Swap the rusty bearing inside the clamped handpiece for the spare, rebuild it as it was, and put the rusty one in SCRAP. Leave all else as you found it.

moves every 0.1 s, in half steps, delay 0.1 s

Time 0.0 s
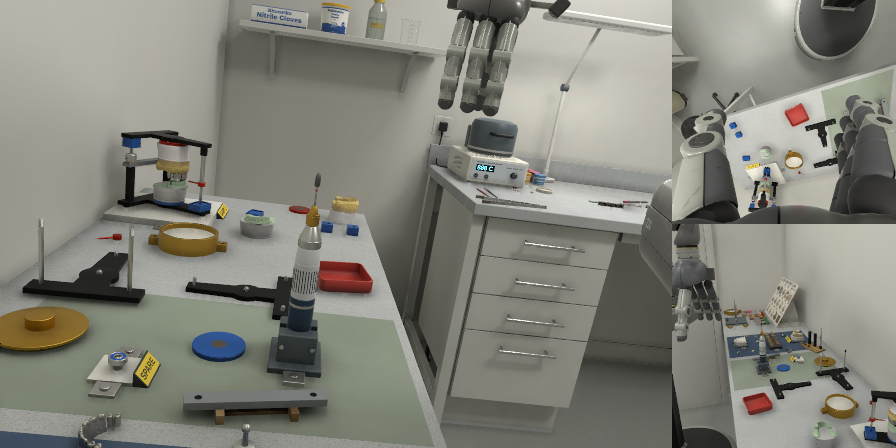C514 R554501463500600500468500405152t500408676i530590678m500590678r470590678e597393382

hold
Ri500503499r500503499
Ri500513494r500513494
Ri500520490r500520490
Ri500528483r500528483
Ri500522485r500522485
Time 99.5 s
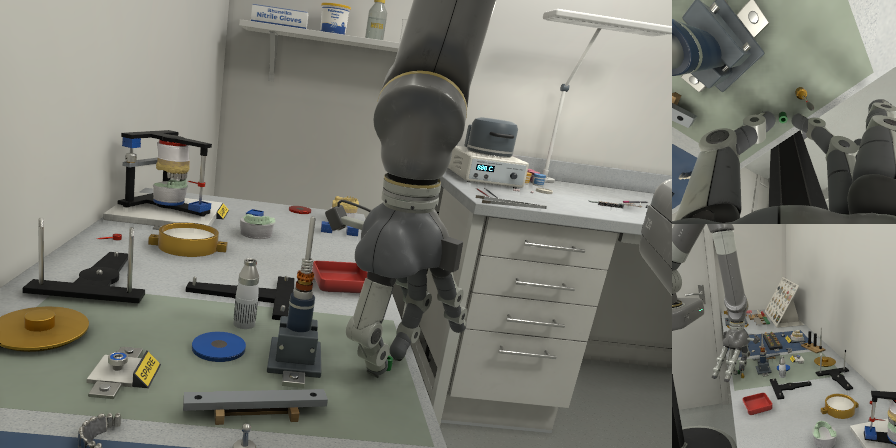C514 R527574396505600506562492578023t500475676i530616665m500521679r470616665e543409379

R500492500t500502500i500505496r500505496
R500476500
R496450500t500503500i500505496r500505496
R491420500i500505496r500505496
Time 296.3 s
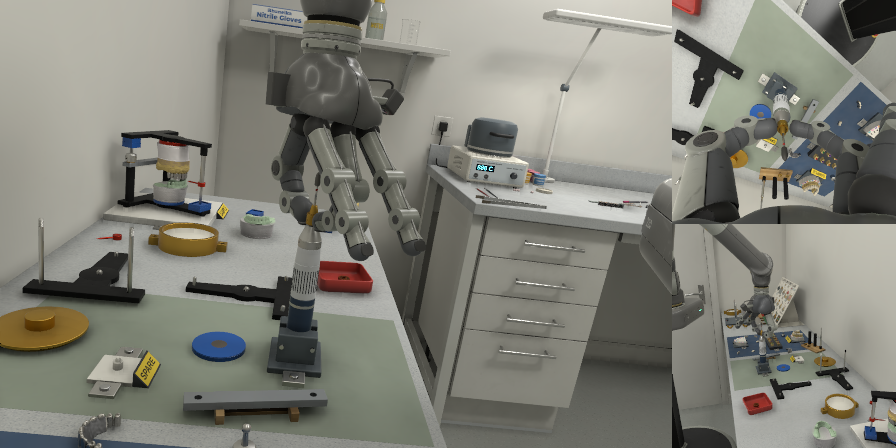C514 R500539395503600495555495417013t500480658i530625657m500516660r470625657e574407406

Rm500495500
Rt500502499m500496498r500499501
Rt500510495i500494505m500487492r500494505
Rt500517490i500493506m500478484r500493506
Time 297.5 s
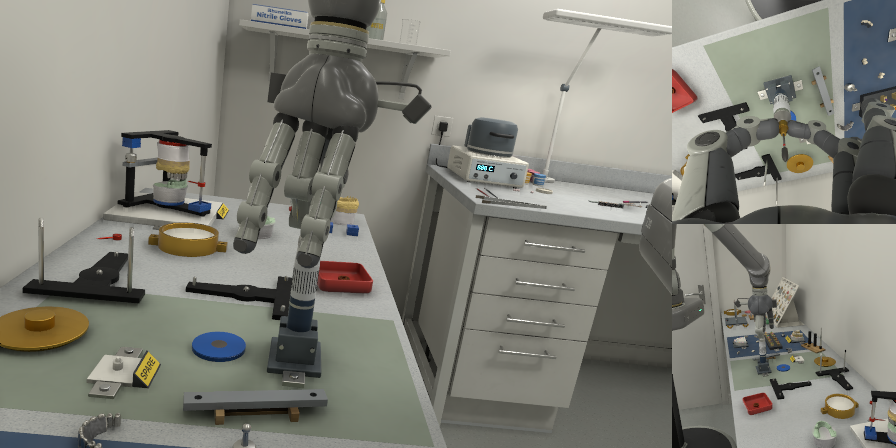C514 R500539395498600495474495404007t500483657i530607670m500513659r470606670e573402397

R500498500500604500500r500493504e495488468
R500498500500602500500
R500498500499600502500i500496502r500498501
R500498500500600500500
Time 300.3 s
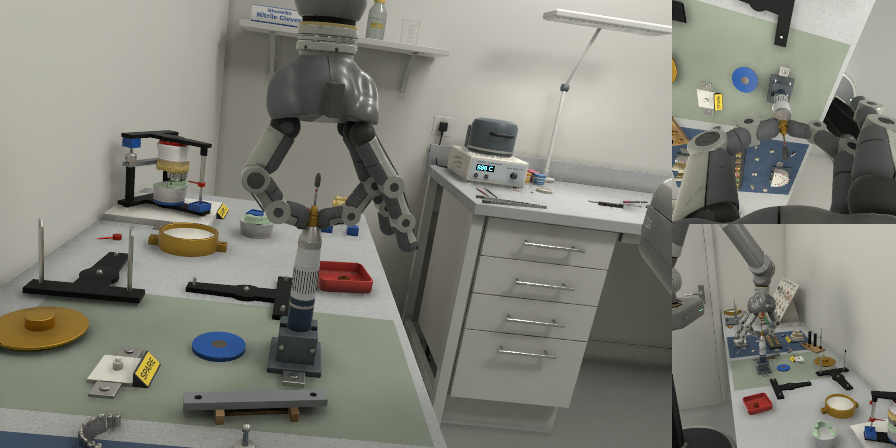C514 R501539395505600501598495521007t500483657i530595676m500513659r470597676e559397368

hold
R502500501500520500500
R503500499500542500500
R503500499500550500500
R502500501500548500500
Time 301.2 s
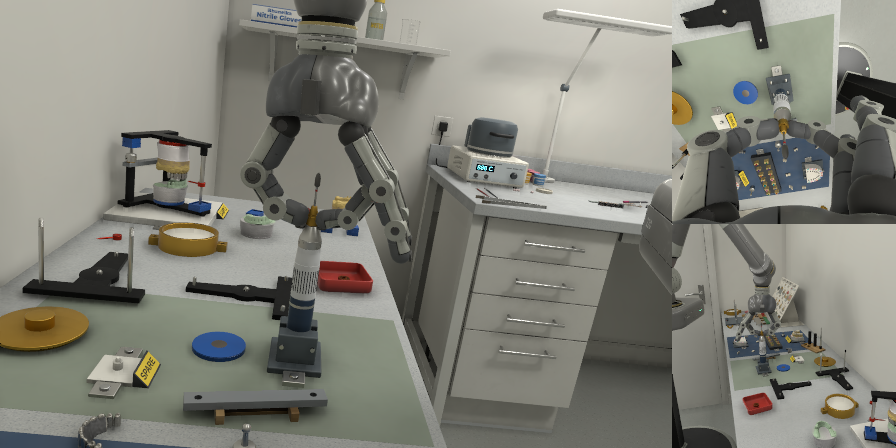C514 R500539394505600500598495483006t500483657i530595676m500513659r470597676e558398366

hold
Rt500509495m500485492
R503498504t500499500m500499500
Rt500498500m500501500
Rt500498500m500502500
Rt500497499m500503499
Rt500493501i500508496m500509500r500508496
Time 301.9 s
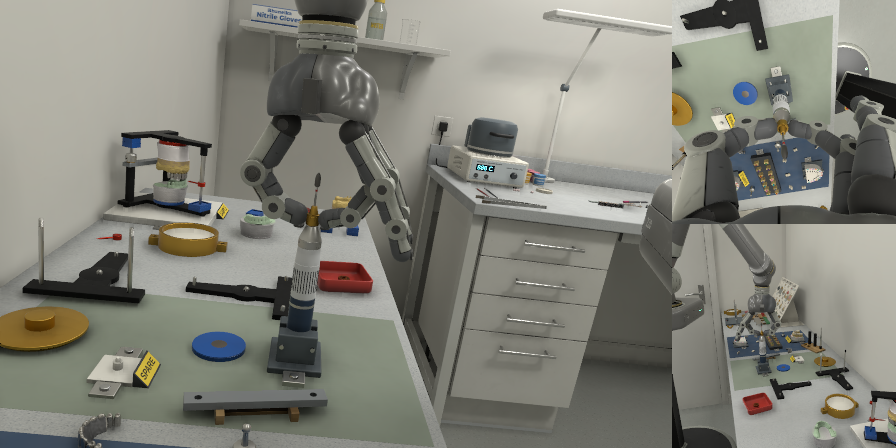C514 R501539395506600500598495482012t500480658i530595676m500515660r470597676e558398366

Rt500483500i500517491m500518500r500516491
Rt500483502i500520487m500519502r500516490
Rt500488501i500519487m500513502r500512492
Rt500495501i500513490r500506495
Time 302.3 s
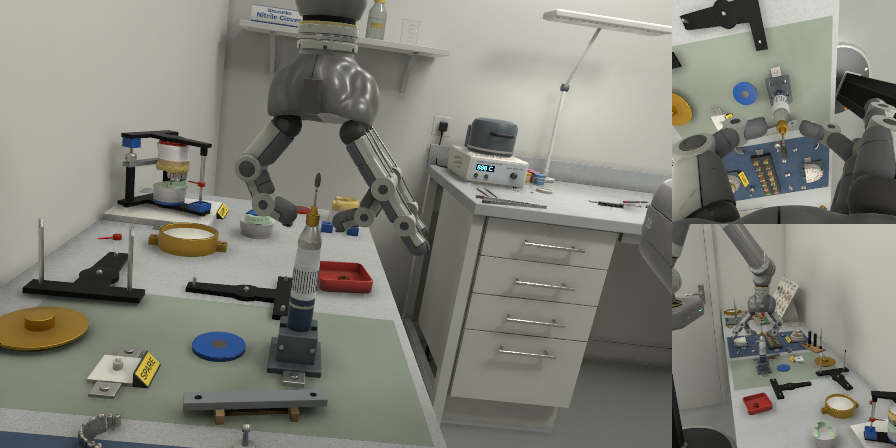C514 R501539395506600500598494483039t500468658i530610669m500529660r470612668e558398367

Ri500509493r500506495
Rr500505496
Ri500502498r500506495
hold
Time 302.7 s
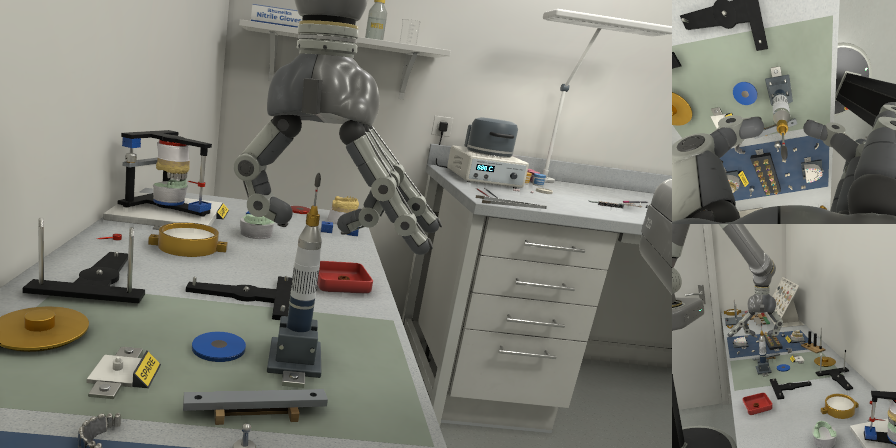C514 R501539395506600500598494483050t500462659i530623659m500535662r470615665e558398367

Ri500502498r500505496
Ri500503497r500505496
R500498500r500505496
Rr500505496
R500492500r500505496
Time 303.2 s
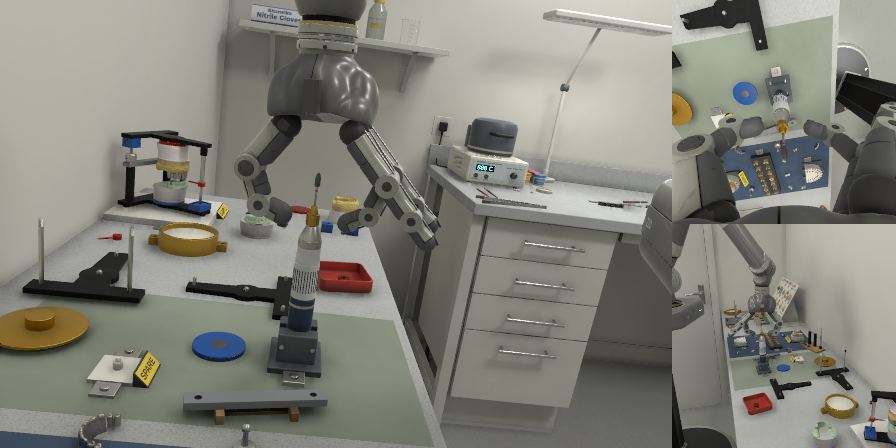C514 R501539395506600500598494483050t500462659i530622659m500535662r470620662e558398366

R500478500
R500462500
R500452500
R500446500
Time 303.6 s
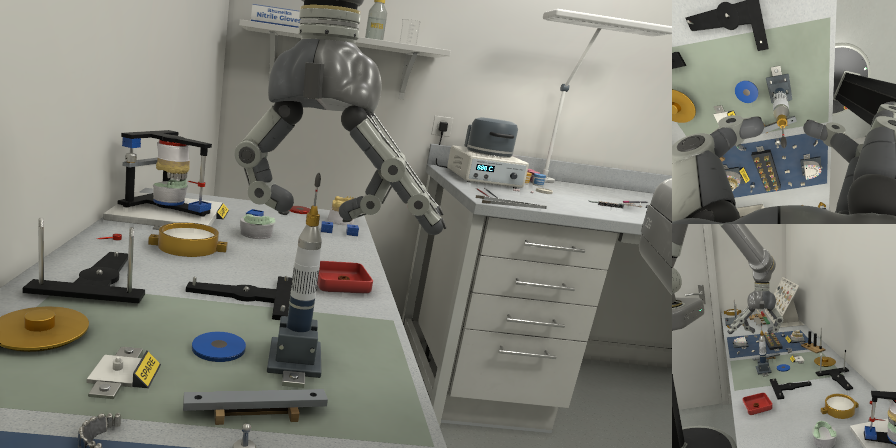C514 R501534395505600500598495483050t500462659i530622659m500535662r470624657e561396365

R500446500
R511444497500486500500
R526440489500460500500
R543438480498436499500
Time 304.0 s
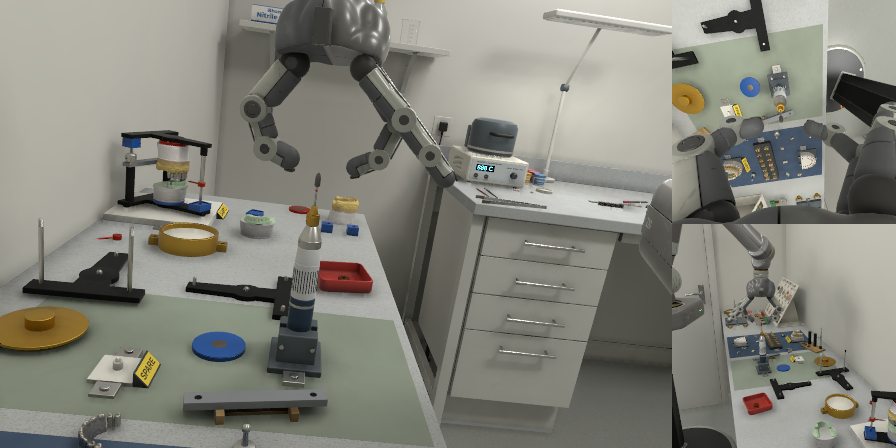C514 R501522395505600500599495487050t500462659i530622659m500535662r470625657e570393362

R556444473498418499500
R554460477501426498500
R544484483501450498500
R526500489499474497500
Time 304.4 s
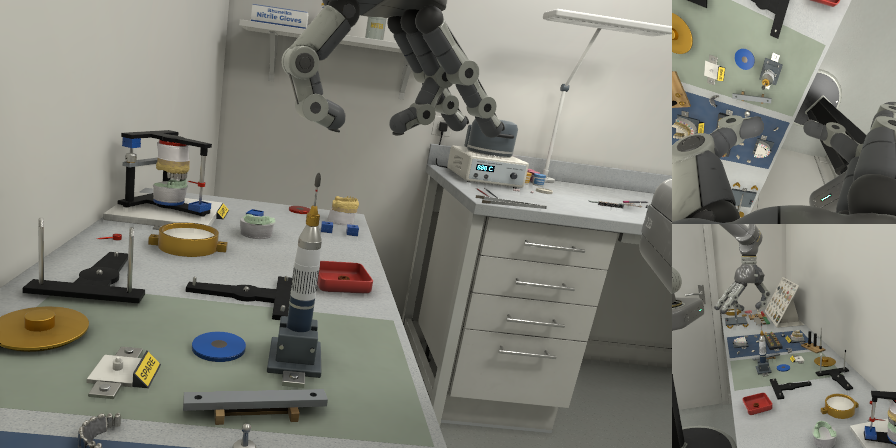C514 R512510390504600503592495539050t500462659i530622659m500535662r470625657e587389357

R509504496498490499500
hold
hold
hold
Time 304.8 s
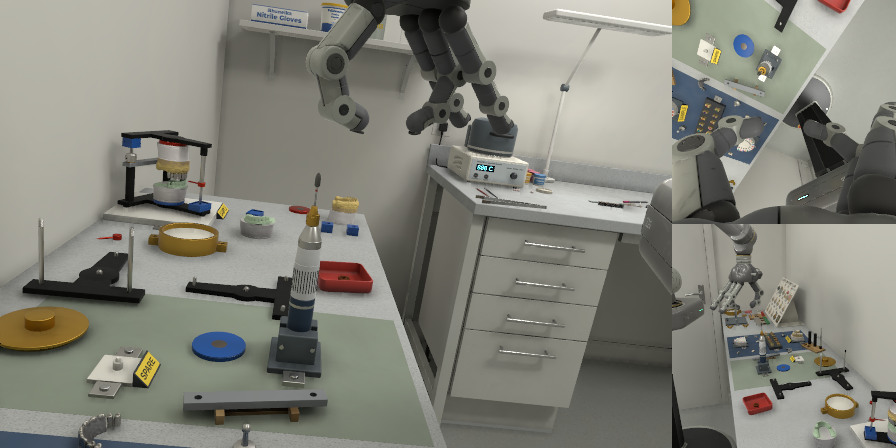C514 R515510388504600503586495551050t500462659i530622659m500535662r470625657e591389356

R500500500
hold
hold
hold
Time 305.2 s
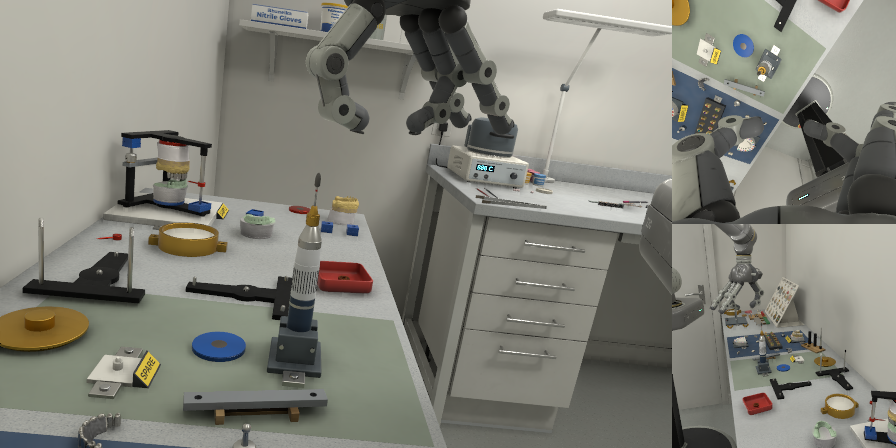C514 R516510388504600503586495550050t500462659i530622659m500535662r470625657e590389356

hold
hold
hold
hold
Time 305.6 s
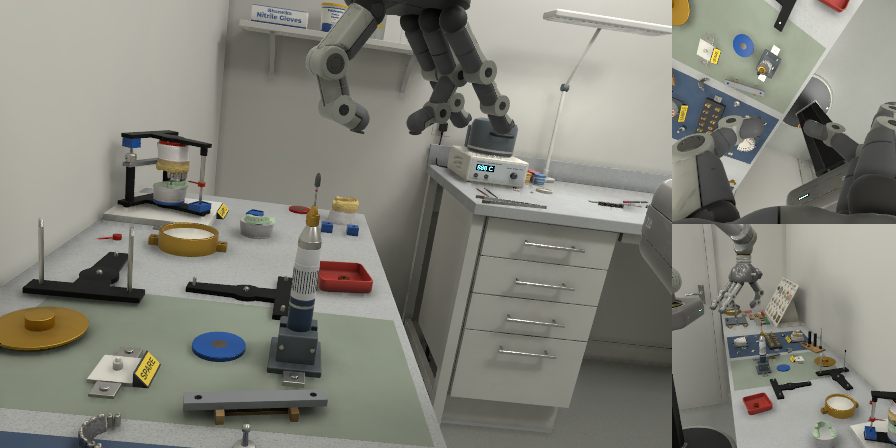C514 R516510388504600503586495550050t500462659i530622659m500535662r470625657e590389356

done
